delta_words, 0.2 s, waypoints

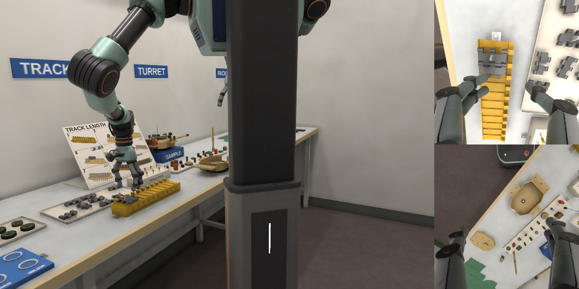R 82 103 1568, 0 100 0, -97 0 -23, 126, tips 0 -75 146, 12 74 147, -12 74 147. L -333 354 1068, 0 100 -1, -87 0 50, 62, tips 0 40 146, 12 -39 147, -12 -38 146. Base. Camera 441, 0 20 98, 100 3 0

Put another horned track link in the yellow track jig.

R left 1 down 1 away 1 L left 32 away 50 tipaway 1 cw 3 tipleft 2 close 1t500500500i500500500m500500500 B500500500
